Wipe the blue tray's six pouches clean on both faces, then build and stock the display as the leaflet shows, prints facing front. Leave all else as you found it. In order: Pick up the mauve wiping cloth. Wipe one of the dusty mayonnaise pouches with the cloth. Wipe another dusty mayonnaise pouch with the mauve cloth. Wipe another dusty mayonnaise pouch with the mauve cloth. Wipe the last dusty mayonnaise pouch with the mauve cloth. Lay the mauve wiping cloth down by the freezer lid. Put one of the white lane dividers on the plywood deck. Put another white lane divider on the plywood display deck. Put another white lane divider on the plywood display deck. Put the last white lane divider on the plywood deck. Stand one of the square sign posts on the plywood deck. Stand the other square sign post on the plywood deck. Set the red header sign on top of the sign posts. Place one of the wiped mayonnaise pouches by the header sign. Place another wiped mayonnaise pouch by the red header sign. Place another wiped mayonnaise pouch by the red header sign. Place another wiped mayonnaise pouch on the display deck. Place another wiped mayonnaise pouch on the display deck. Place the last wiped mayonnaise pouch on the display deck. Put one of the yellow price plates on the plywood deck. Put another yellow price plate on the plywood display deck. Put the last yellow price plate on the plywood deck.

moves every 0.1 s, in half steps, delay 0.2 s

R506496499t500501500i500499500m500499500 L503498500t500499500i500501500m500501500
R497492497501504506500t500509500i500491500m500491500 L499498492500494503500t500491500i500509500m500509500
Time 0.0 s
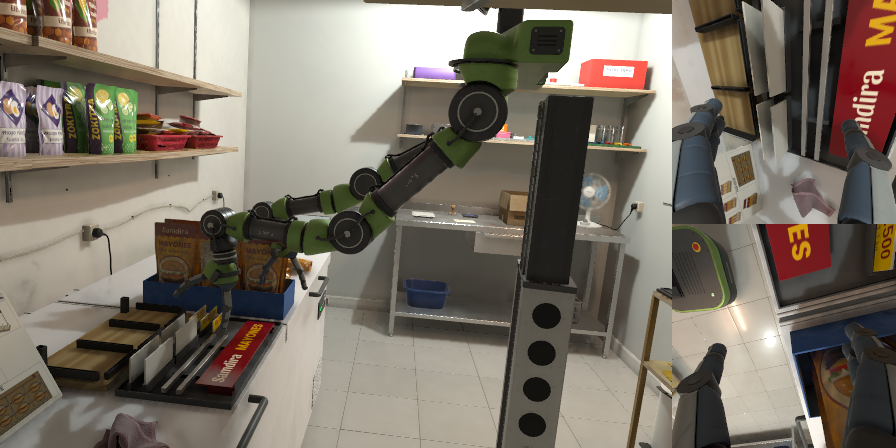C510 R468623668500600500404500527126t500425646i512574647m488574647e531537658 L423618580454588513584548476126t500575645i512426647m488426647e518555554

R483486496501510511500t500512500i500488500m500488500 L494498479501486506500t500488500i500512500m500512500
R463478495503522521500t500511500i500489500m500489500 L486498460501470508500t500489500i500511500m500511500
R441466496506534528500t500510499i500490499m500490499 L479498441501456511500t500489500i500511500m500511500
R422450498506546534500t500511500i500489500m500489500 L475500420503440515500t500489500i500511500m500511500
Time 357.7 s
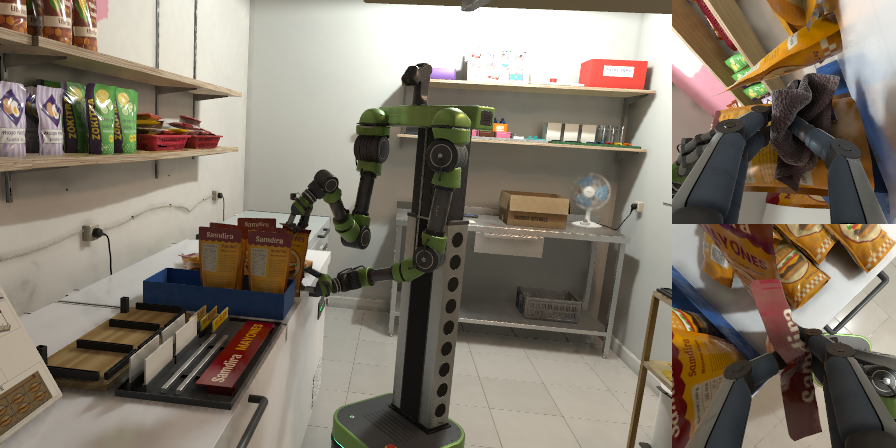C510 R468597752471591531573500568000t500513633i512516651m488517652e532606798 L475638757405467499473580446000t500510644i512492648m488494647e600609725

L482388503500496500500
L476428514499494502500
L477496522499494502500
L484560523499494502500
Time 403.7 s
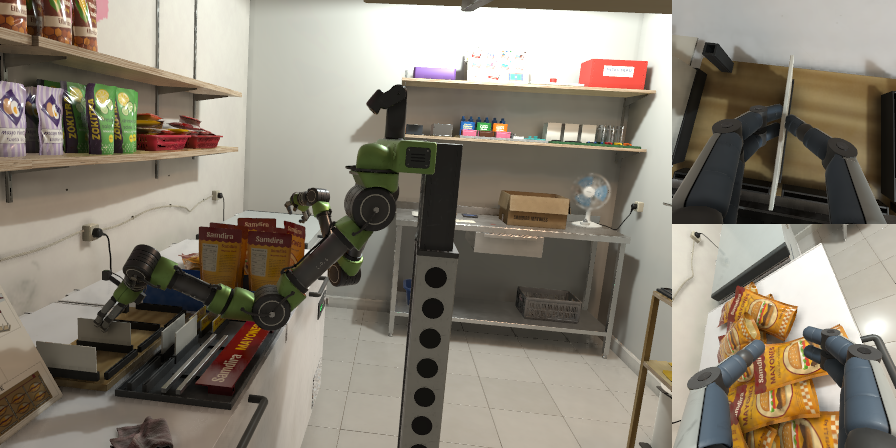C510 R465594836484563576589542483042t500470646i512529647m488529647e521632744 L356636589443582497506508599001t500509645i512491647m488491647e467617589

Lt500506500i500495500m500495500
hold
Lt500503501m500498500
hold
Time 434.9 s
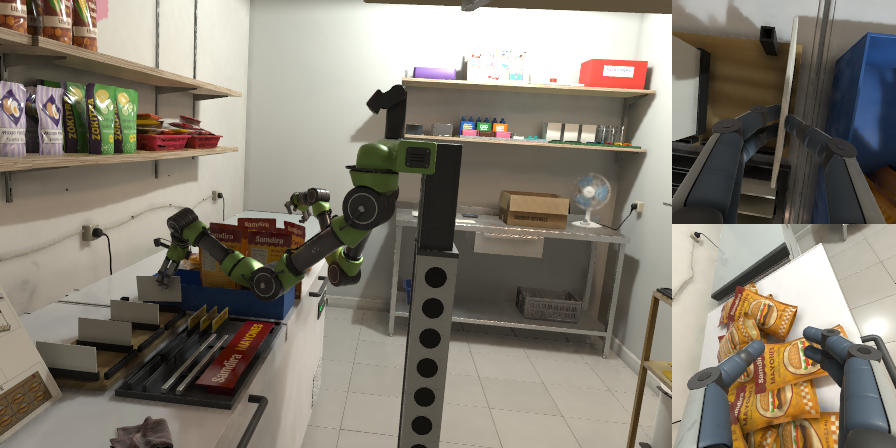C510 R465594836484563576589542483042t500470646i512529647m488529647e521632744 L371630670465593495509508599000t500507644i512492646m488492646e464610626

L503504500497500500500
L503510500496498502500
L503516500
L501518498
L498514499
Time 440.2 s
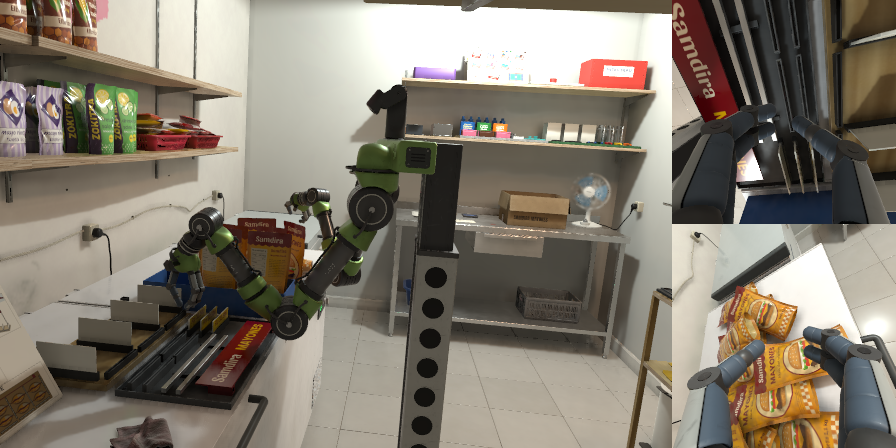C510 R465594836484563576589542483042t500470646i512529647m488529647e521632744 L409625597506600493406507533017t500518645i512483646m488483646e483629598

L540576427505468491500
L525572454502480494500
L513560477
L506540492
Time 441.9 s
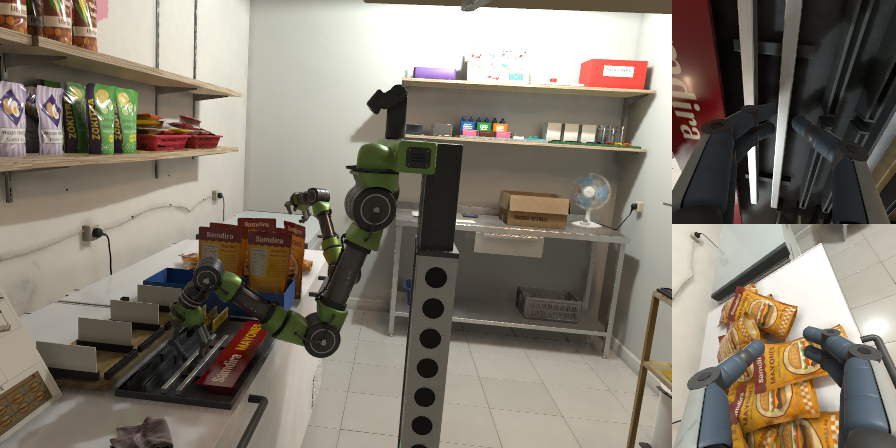C510 R465594836484563576589542483042t500470646i512529647m488529647e521632744 L416653582512599499401512512017t500518645i512483646m488483646e501637595

Lt500496500m500504500
Lt500496500i500505500m500504500
Li500505500m500504500
Lt500501500i500501500m500500501
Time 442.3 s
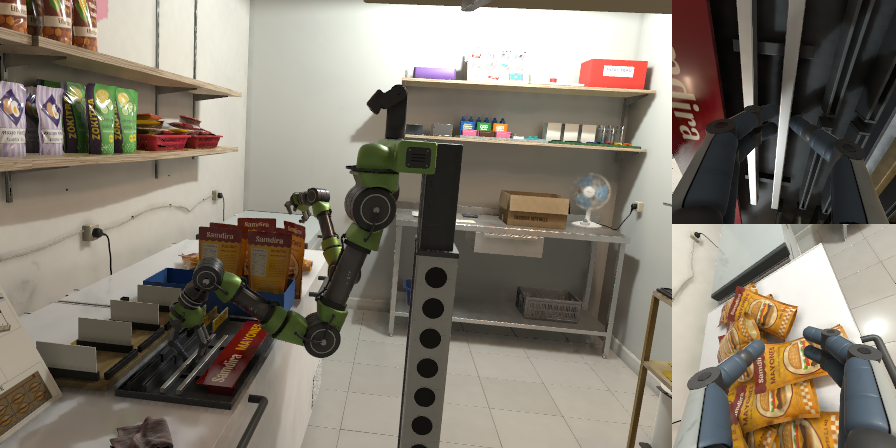C510 R465594836484563576589542483042t500470646i512529647m488529647e521632744 L416653582512599498401512512010t500514645i512487647m488487647e501637595

Lt500493497i500506497m500506498
Lt500484492i500512494m500512494
Lt500478489i500516492m500516492
Lt500480490
Li500516493m500515493
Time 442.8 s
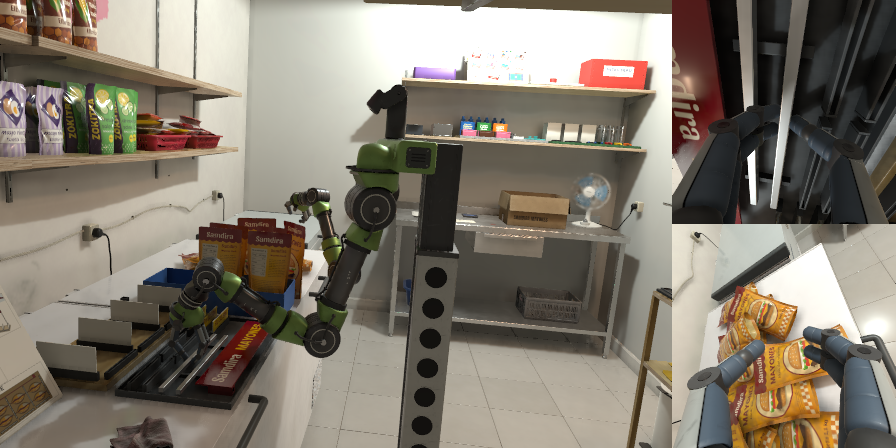C510 R465594836484563576589542483042t500470646i512529647m488529647e521632744 L416653582512599498401512512007t500513644i512489646m488489646e501637595

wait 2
L501470498
L501438498
L501400498
L501376498
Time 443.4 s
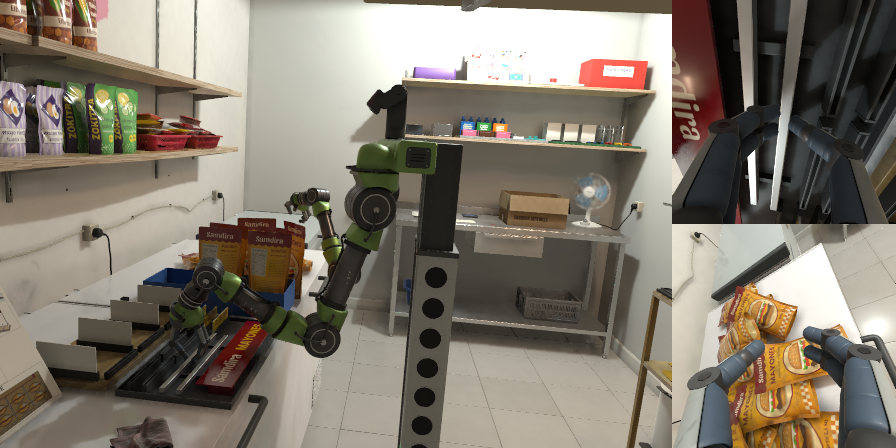C510 R465594836484563576589542483042t500470646i512529647m488529647e521632744 L416649582512599498401512512006t500512644i512489646m488489646e499637595

L497360497497504503500
L488356495492508509500
L472362493483518520500
L455374489476528532500
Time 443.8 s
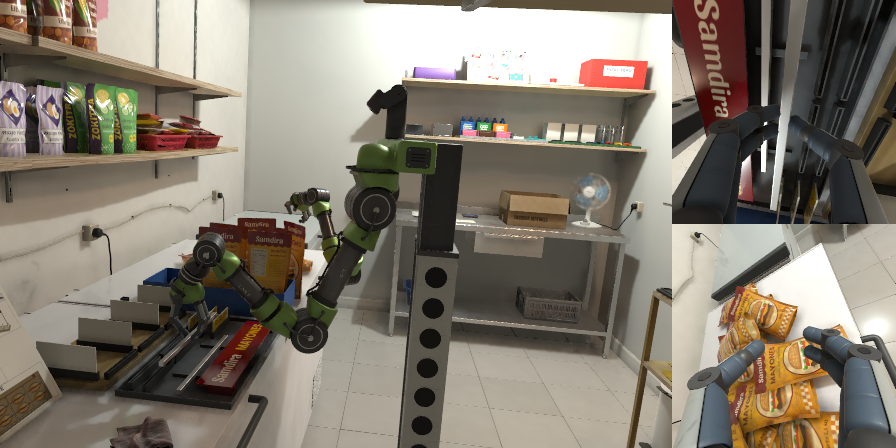C510 R465594836484563576589542483042t500470646i512529647m488529647e521632744 L416630582510599498401511513006t500512644i512489646m488489646e487631593

L443392484468538541500
L434410482463544548500
L430422481461546551500
L428426480460546552500
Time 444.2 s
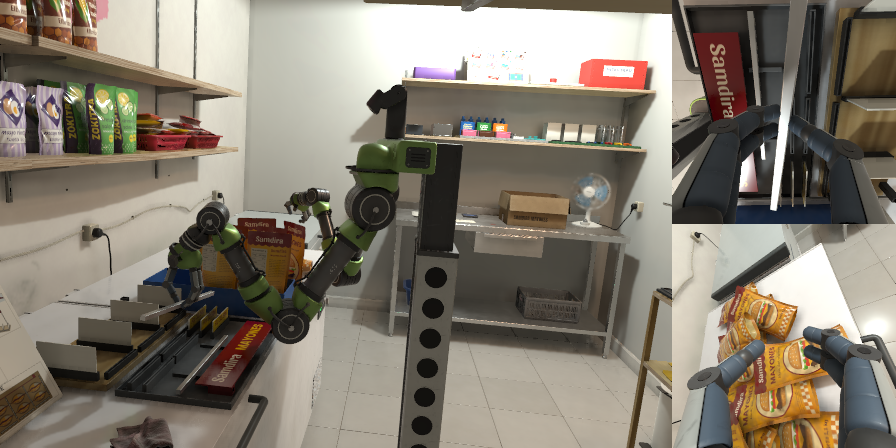C510 R465594836484563576589542483042t500470646i512529647m488529647e521632744 L407610580490598484404496529006t500512644i512489646m488489646e478626592

L427428479461546553500
L427430476461546553500
L424434476461546553500
L419440475461546553500
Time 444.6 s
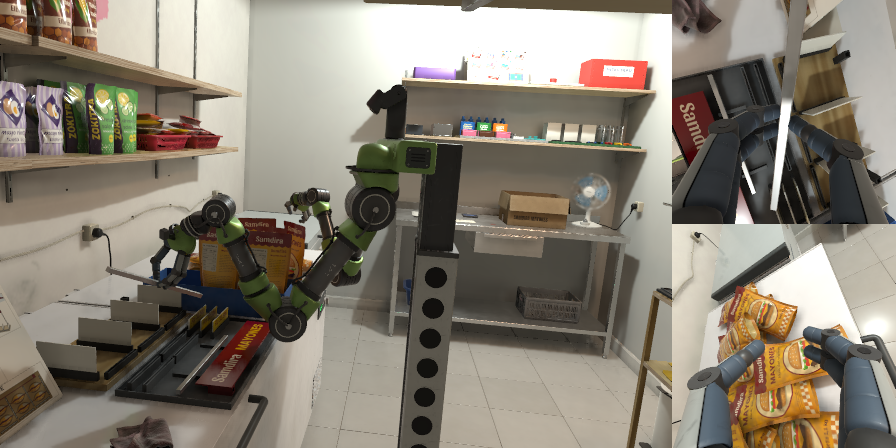C510 R465594836484563576589542483042t500470646i512529647m488529647e521632744 L394598577456585470420479556006t500512644i512489646m488489646e479627591

L411448473461546553500
L400458470461546553500
L387470467462546552500
L376482465461546551500
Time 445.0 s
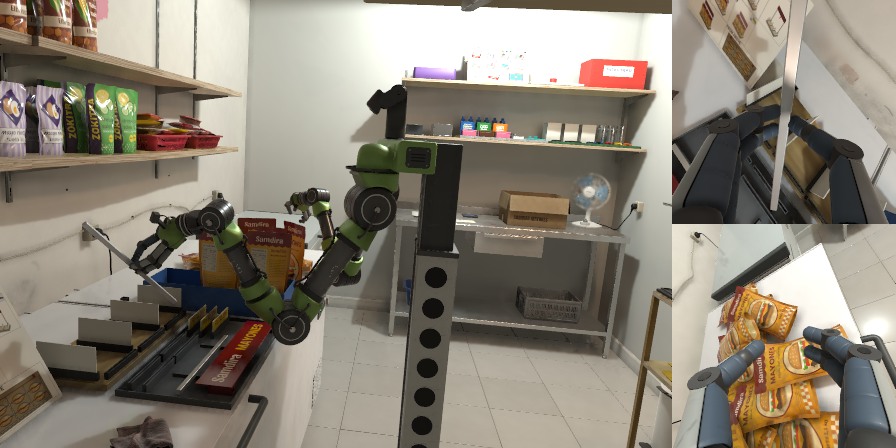C510 R465594836484563576589542483042t500470646i512529647m488529647e521632744 L379587573426560469446474580006t500512644i512489646m488489646e481627588

L367496463462544549500
L363506462466542547500
L362512464467540546500
L366516462469536544500
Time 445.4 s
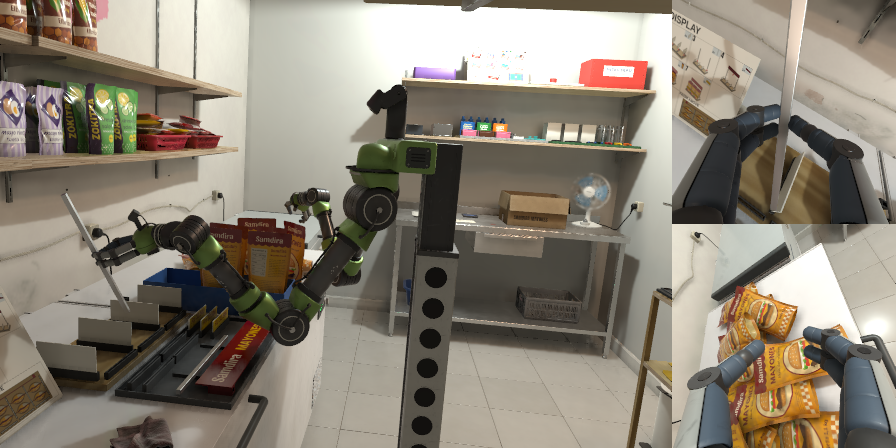C510 R465594836484563576589542483042t500470646i512529647m488529647e521632744 L357584568406530481475483595006t500512644i512489646m488489646e477623582

L386530468474532538500
L412544474479524529500
L449556486488516518500
L475556495
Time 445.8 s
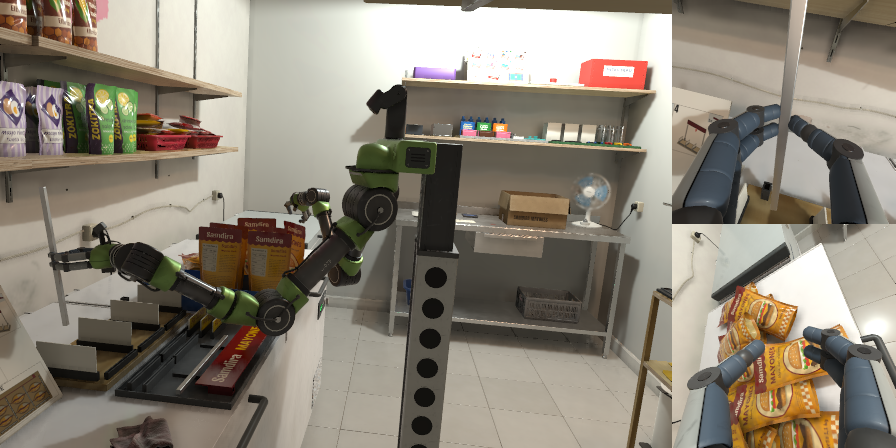C510 R465594836484563576589542483042t500470646i512529647m488529647e521632744 L335587562400505498498496600006t500512644i512489646m488489646e466613575

L494540501
hold
hold
hold
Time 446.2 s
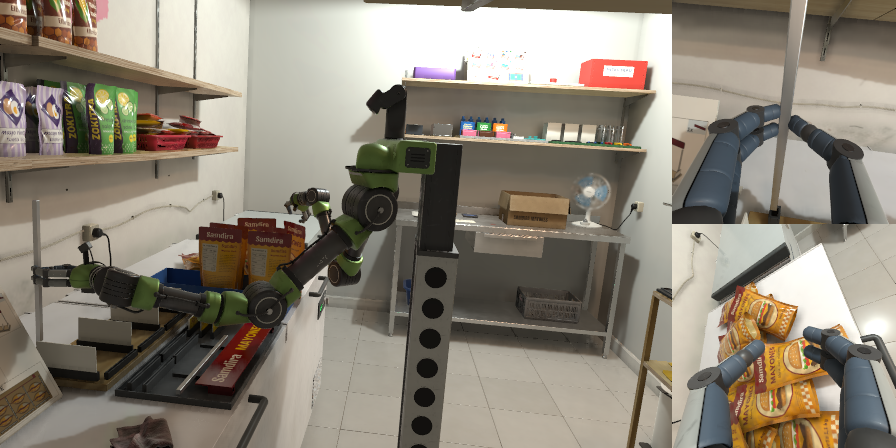C510 R465594836484563576589542483042t500470646i512529647m488529647e521632744 L330596561400499503503500600006t500512644i512489646m488489646e465611574

L503500500
hold
L503504500
L503512503
L503520503m500516493
